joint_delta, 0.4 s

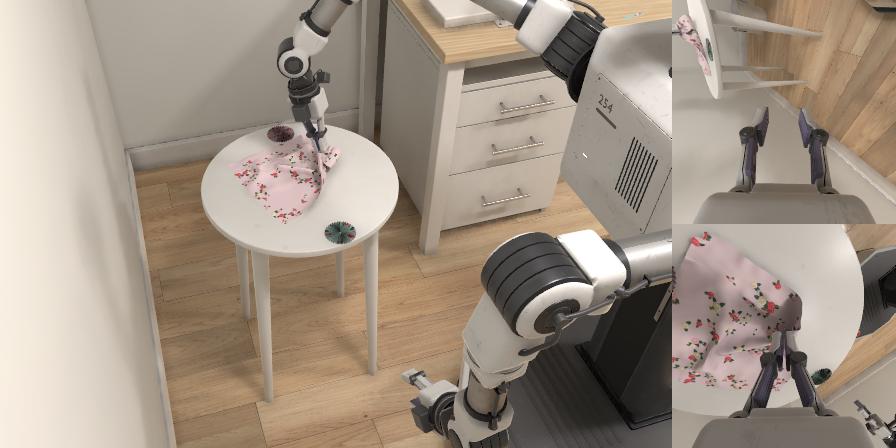R joints 122 45 83 -29 -50 -67, 472 -529 689, -20 16 -97, -77 59 26, 2. L joints 102 2 104 95 -51 -88, 484 91 621, 7 -78 -62, -14 61 -78, 40. Torso joints 512. Camera 813 688 1662, -21 -69 -70, -96 29 0

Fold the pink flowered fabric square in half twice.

R574538648326597756502
